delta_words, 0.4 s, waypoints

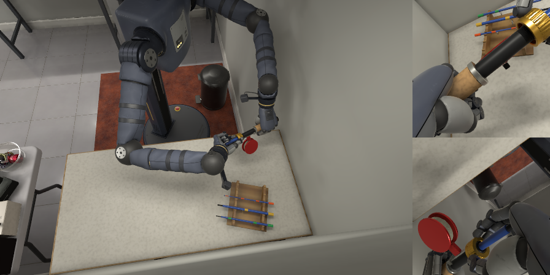R 137 786 384, 78 21 59, -50 76 40, 24, tips 16 31 124, 24 69 125, 7 71 125, -10 41 57, -22 41 51. L 229 856 457, -17 98 7, -35 -13 93, 0, tips 14 -60 112, 21 -41 67, 4 -39 65, -10 -35 63, -20 -30 57. Base. Camera 1032, 1 90 44, 100 -2 0

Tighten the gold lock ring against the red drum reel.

R away 1 tipaway 30 cw 1 tipleft 17 close 15t501518494i499492498m500488496r500502499l500500499 L right 4 down 1 near 9 tipnear 8 ccw 1 tipright 4t502486491i500497497m500497493r499497496l502500497 B500500500
